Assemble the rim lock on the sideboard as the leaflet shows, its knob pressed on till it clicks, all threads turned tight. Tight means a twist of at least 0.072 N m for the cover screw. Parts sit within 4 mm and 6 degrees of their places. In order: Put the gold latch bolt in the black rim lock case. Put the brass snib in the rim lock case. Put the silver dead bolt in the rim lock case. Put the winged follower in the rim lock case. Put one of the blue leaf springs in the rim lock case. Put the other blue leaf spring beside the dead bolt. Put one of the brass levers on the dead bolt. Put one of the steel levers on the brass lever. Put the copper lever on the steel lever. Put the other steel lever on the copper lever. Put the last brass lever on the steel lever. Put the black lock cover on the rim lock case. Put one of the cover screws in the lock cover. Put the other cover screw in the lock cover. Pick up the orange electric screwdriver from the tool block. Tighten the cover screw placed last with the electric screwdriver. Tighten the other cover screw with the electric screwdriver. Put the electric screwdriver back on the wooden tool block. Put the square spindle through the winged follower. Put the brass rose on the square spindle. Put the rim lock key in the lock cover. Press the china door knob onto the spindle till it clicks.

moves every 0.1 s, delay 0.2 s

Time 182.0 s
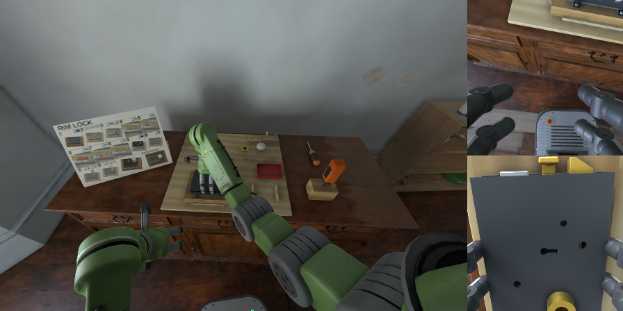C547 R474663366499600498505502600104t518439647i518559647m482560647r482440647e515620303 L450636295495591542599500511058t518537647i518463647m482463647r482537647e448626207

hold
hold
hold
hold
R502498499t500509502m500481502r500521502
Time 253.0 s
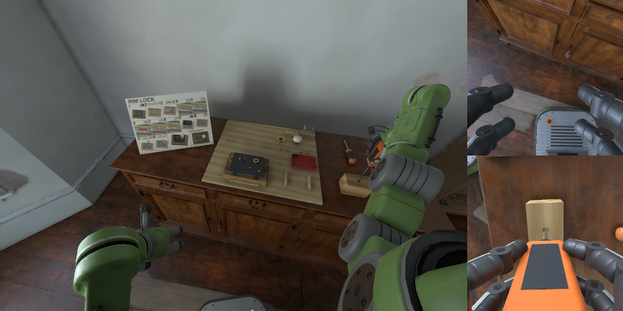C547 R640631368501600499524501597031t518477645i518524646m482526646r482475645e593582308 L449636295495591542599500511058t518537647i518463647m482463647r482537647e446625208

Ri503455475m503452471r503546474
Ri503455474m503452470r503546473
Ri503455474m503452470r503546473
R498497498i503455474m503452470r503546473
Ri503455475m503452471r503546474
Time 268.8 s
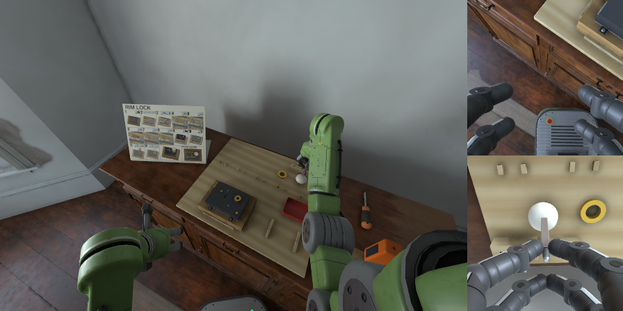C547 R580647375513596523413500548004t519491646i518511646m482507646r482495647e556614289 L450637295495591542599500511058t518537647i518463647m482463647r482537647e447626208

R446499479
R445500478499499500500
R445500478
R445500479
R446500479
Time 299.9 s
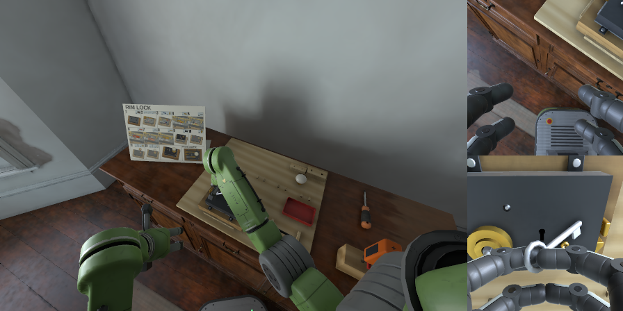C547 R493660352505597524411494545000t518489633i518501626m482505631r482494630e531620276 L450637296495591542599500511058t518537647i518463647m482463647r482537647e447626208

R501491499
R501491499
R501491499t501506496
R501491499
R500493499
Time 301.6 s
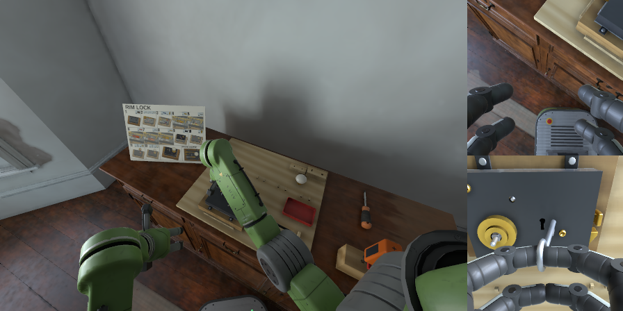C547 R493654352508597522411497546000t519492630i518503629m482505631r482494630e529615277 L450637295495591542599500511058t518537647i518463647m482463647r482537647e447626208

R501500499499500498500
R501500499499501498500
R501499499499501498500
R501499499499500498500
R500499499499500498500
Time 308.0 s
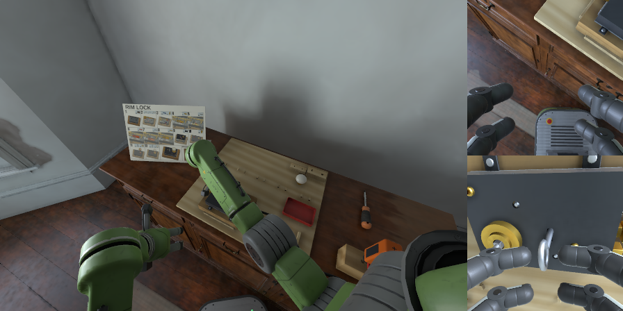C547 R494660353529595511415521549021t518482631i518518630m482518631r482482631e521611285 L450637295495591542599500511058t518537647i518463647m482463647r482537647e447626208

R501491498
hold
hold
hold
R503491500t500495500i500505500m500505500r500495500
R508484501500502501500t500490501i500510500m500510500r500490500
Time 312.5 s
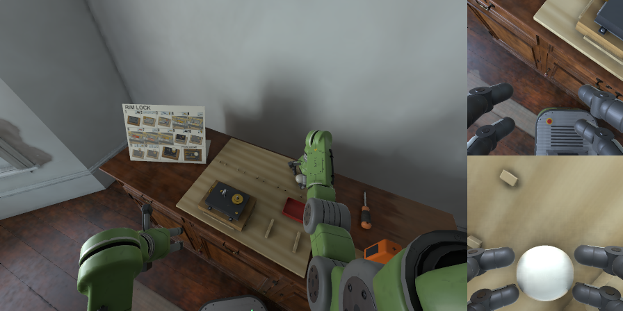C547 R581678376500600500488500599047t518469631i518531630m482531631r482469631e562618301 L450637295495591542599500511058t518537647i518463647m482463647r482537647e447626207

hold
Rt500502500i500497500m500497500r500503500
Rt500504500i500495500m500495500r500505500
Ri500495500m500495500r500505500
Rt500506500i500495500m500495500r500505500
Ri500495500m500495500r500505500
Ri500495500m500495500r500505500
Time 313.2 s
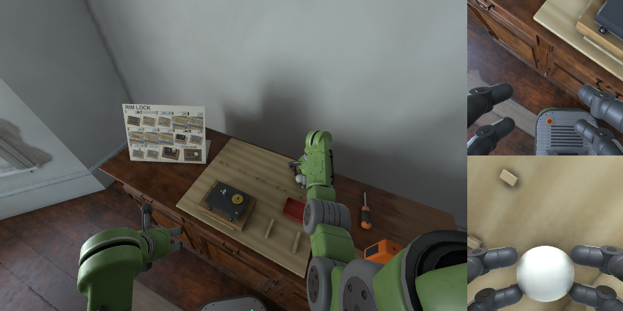C547 R581678376500600500488500599040t518472631i518527630m482527631r482473631e561618301 L450637295495591542599500511058t518537647i518463647m482463647r482537647e447626207

Rt500497500i500495500m500500499r500501500
Rt500505497i500489495m500487494r500512495
Rt500515492i500478487m500476486r500523487
Rt500521488i500471480m500470481r500531479
hold
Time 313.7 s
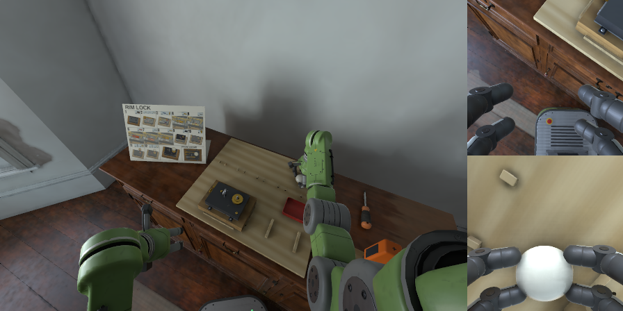C547 R581678376500600500488500599032t518474631i518522631m482523630r482476631e562618301 L450637295495591542599500511058t518537647i518463647m482463647r482537647e447626207

hold
R499494499t501520489r500529481
R499491499
R500492499
hold
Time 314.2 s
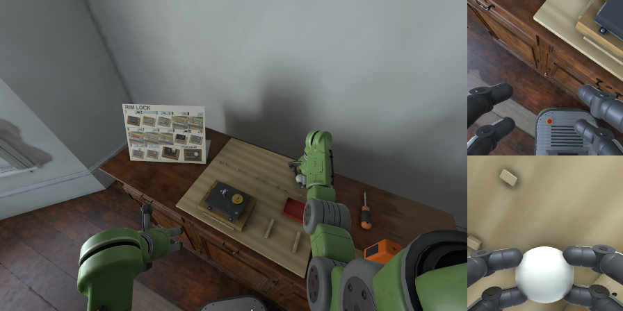C547 R581678376500600500488500599031t518475630i518522630m482522630r482477630e561618301 L450637295495591542599500511058t518537647i518463647m482463647r482537647e447626207

R499498499
R499498499
R499497499m500472482r500530480
R500490499
R499482498
R492473496
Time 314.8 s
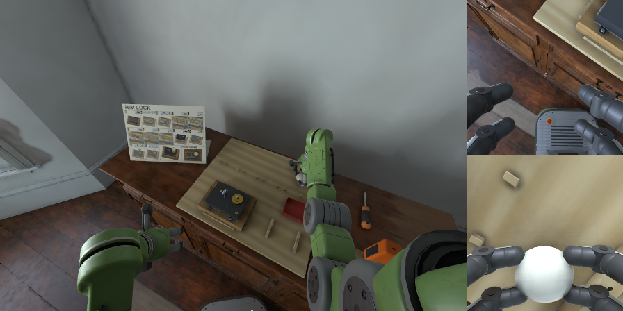C547 R581676376500600500488500599030t519477630i518522630m482522630r482477630e561617301 L450637295495591542599500511058t518537647i518463647m482463647r482537647e447626207

R482469492
R468473486
R457481481
R450487479
R449487479
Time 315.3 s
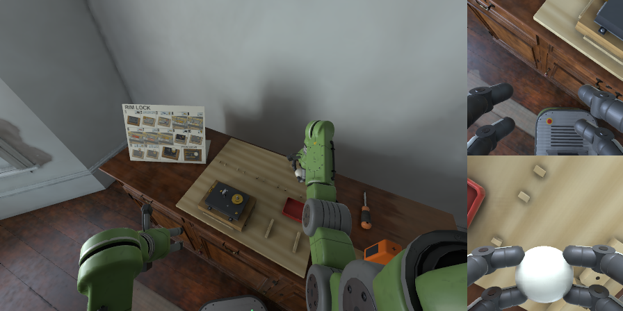C547 R574664373500600501488499599030t519477630i518522630m482522630r482477630e558614298 L450637295495591542599500511058t518537647i518463647m482463647r482537647e446626207

R449488479
R450488479e482497482
R450489478e483496483
R450491478e484497484
R449492478e485496485
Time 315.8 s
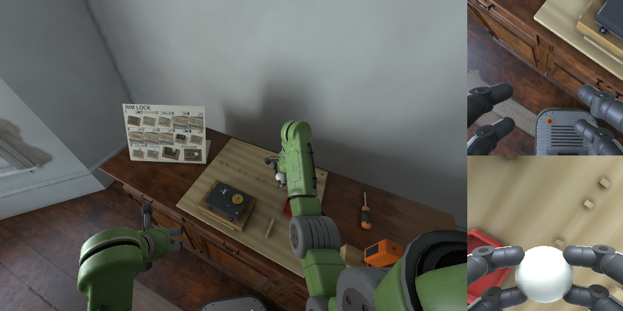C547 R549657363500600501488499599030t519477630i518522630m482522630r482477630e548616288 L450637295495591542599500511058t518537647i518463647m482463647r482537647e447626208

R449493478e485494486
R449494478e486496488
R450496479e486499490
R454496480
R460497482
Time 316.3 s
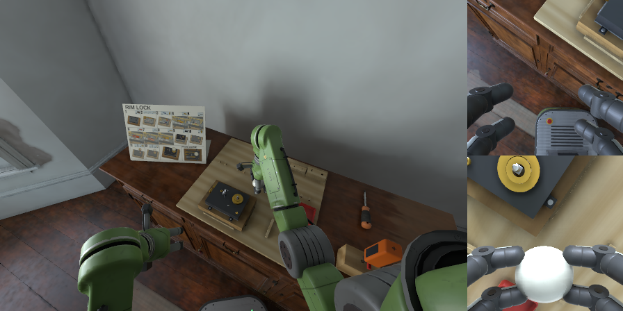C547 R526654353500600500488500599030t519477630i518522630m482522630r482477630e540614280 L450637295495591542599500511058t518537647i518463647m482463647r482537647e447626208

R471500487
R481503492
R492502496
R498501498m501472483r501530479
hold
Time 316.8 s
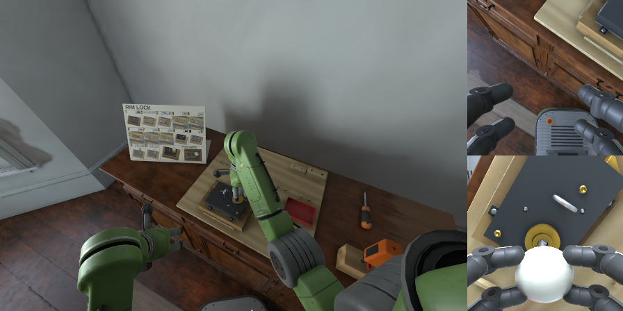C547 R505653345500600500488500599030t519477630i518522630m482522630r482477630e535615278 L450637295495591542599500511058t518537647i518463647m482463647r482537647e447626208

hold
hold
hold
R501501498
R502503498500501500500
R503504498
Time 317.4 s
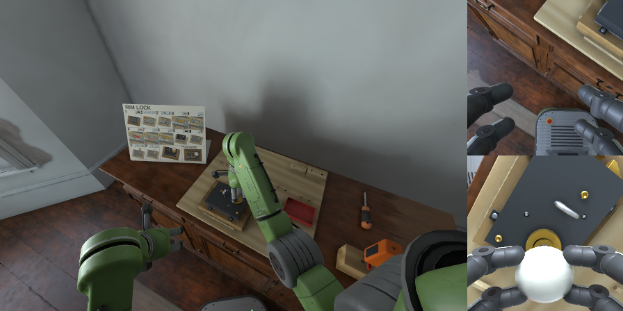C547 R504654345500600500488500599030t519477630i518522630m482522630r482477630e535615278 L450637295495591542599500511058t518537647i518463647m482463647r482537647e447626208

R502503498
R501502498
R501501499
R500501499i501471479m501472483r501530479
hold
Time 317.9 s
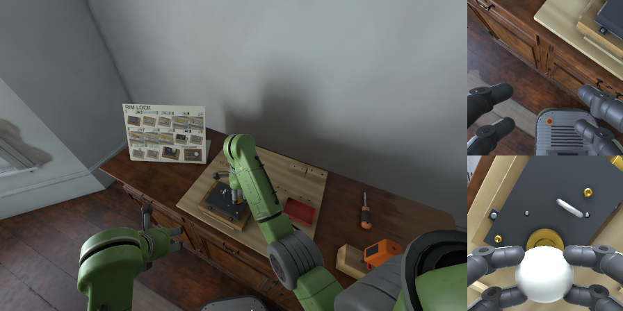C547 R505656344500600500489500599030t519477630i518522630m482522630r482477630e535616277 L450637295495591542599500511058t518537647i518463647m482463647r482537647e447626208

R500500499
R500500499
R500501499
R500502499
R501504499
R501505499i501471479m501472484r501530479
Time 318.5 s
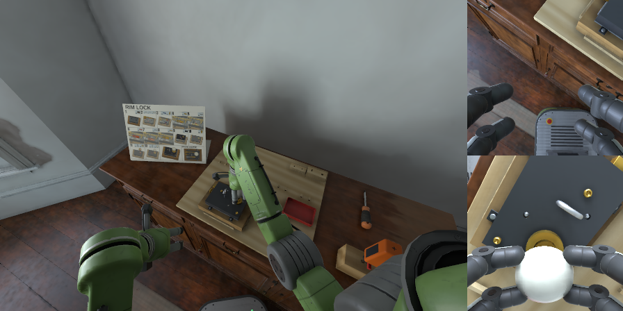C547 R505657344500600500489500599030t519477630i518522630m482522630r482477630e535617278 L450637295495591542599500511058t518537647i518463647m482463647r482537647e447626208

R501503499
hold
hold
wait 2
R501500498
Ri501471479m501472484r501530479
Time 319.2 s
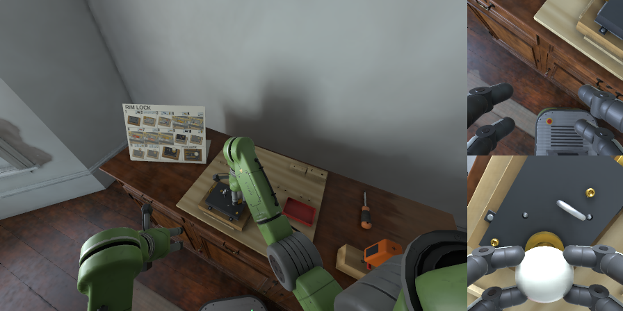C547 R505659345500600500489500599030t519477630i518522630m482522630r482478630e535618277 L450637295495591542599500511058t518537647i518463647m482463647r482537647e447626208

Ri501471479m501472484r501530479
Ri501471479m501472484r501530479
Ri501471479m501472484r501530479
Ri501471479m501472484r501530479
R501502499i501471479m501472484r501530479
R501504499i501471479m501472484r501530479
R501505499i501471479m501472484r501530479
R501507499i501471479m502472484r501530479
R501509499500500500500i501471479m502472484r501530479
R501510499i501471479m502472484r501530479
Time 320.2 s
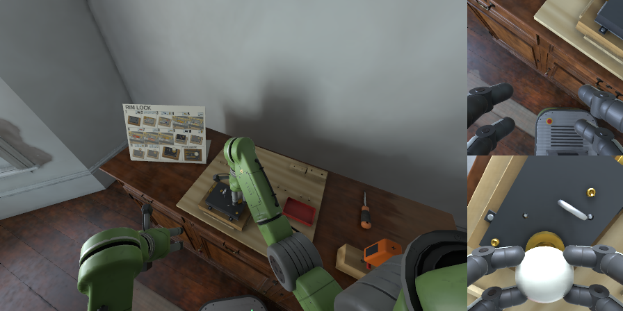C547 R505659345500600500489500599030t519477630i518522630m482522630r482478630e535619278 L450637296495591542599500511058t518537647i518463647m482463647r482537647e447627208

R501512499i500471481m500471481r500530481
R501513500
hold
hold
hold
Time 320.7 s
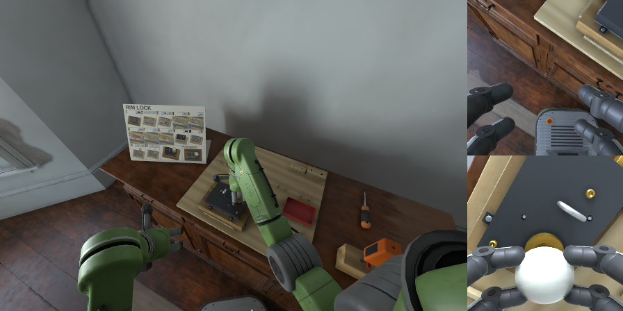C547 R505659345499600501489499599029t519477629i518522630m482522630r482478629e535620278 L450637296495591542599500511058t518537647i518463647m482463647r482537647e447627209

R502508499t500514493i500477487m500477487r500523487
R502504499t500505498i500491497m500491497r500509497
R501502499t500499500i500500501m500500501r500501500
R501500499t500498500i500501500m500501500r500499500
Rt500498500i500502500m500502500r500499500
Rt500498500i500502500m500502500r500498500
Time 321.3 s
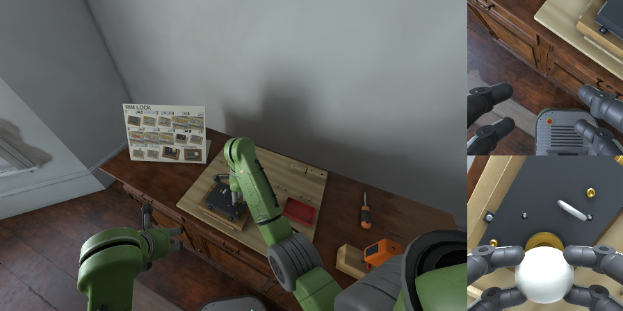C547 R505659345500600501489499599030t519476629i518522630m482522630r482477630e535619277 L450637296495591542599500511058t518537647i518463647m482463647r482537647e447626208

Rt500494501i500506500m500506500r500495500
Rt500490503i500512503m500512503r500489503
Rt499491504i500511504m500511504r500490504
R500498500t499497503i500505503m500506503r500495503
R500496499t499500501m500501501r500499501
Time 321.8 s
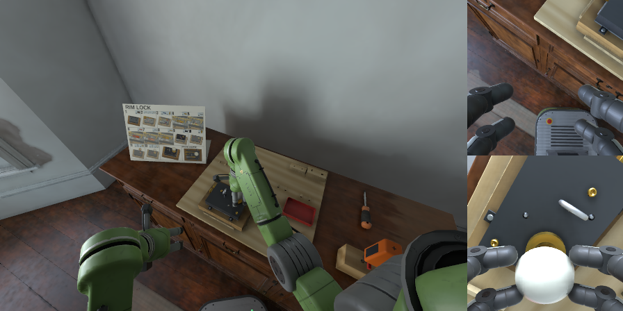C547 R505659344500600500489500599040t519471630i518527630m482527630r482473630e535619277 L450637296495591542599500511058t518537647i518463647m482463647r482537647e447626208

R501494499m500499500
R501488499i500499500
R502482497
R506481488503500501500
R512486476506500503500
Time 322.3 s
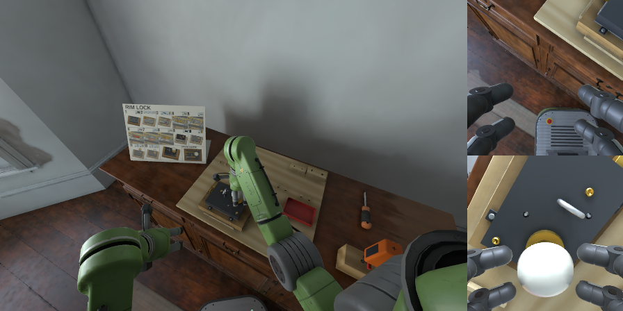C547 R505657344500600500489500599053t518466633i518534633m482535633r482466633e535618277 L450637295495591542599500511058t518537647i518463647m482463647r482537647e447626208

R519491463509500504500e522512451
R523494454511500505500
R524496453511500505500
R522497457510500505500
R517498467507501504500
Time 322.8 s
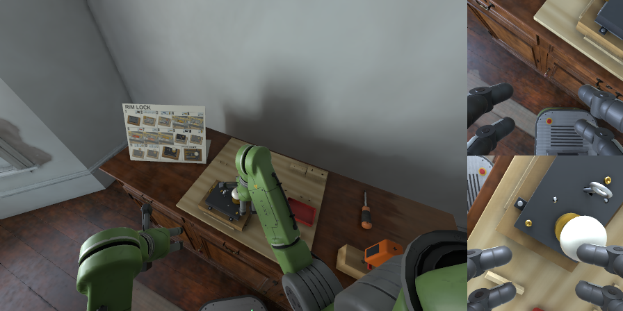C547 R512650331494599513489487598053t518466633i518534633m482534633r482466633e544620259 L450637295495591542599500511058t518537647i518463647m482463647r482537647e447626208

R511499478505501502500
R505500490
hold
hold
hold
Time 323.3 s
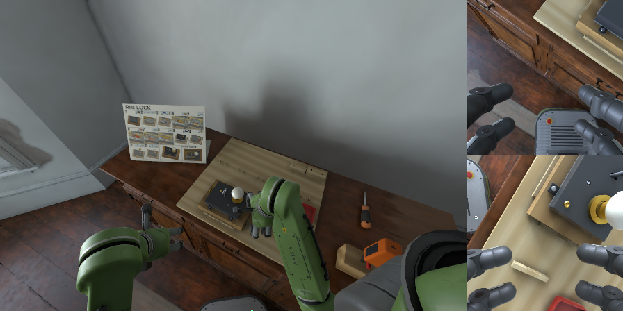C547 R519648317488596526491473596053t518466633i518534634m482534633r482466633e552627240 L450637296495591542599500511058t518537647i518463647m482463647r482537647e447626209

hold
hold
hold
hold
hold
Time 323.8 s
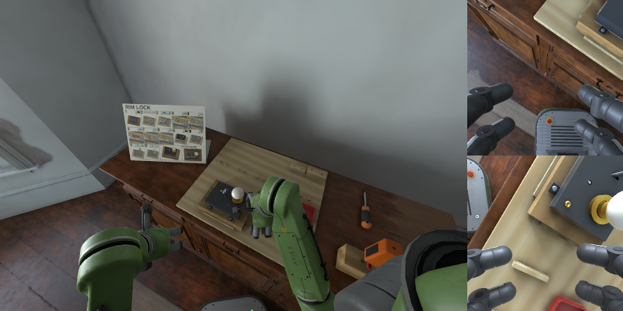C547 R519648317489596525491474596053t518466633i518534634m482534633r482466633e552627240 L450637296495591542599500511058t518537647i518463647m482463647r482537647e447626208

hold
hold
hold
hold
hold
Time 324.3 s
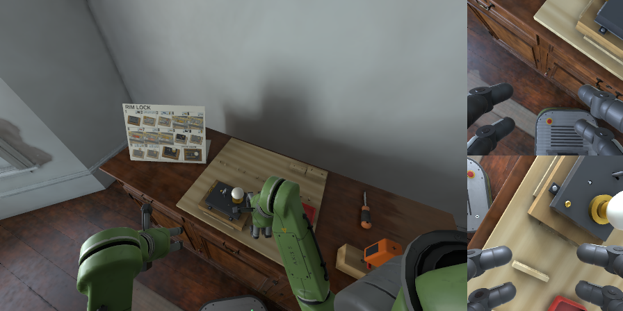C547 R519648317489596525491474596053t518466633i518534634m482534633r482466633e552627240 L450637296495591542599500511058t518537647i518463647m482463647r482537647e447626208

done
